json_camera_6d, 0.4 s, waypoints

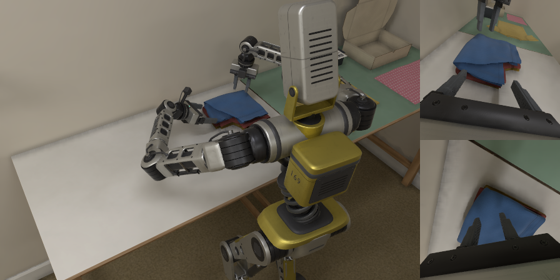R 135 -228 1745, -10 73 68, 95 28 -16, 42. L -14 -109 1649, 72 2 69, 56 57 -60, 99. Base. Camera 1100, 4 -74 -67
{"right": {"position": [0.135, -0.228, 1.745], "rotation": [0.311, -0.624, 0.717, 0.945, 0.283, -0.164], "gripper": 0.042}, "left": {"position": [-0.014, -0.109, 1.649], "rotation": [0.407, -0.819, -0.405, 0.559, 0.574, -0.599], "gripper": 0.099}, "base": [0.000, 0.000, 0.000]}

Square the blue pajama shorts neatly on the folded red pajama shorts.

{"right": {"position": [0.122, -0.233, 1.751], "rotation": [0.031, -0.709, 0.705, 0.995, 0.086, 0.042], "gripper": 0.031}, "left": {"position": [-0.014, -0.109, 1.649], "rotation": [0.407, -0.819, -0.405, 0.559, 0.574, -0.599], "gripper": 0.099}, "base": [0.000, 0.000, 0.000]}
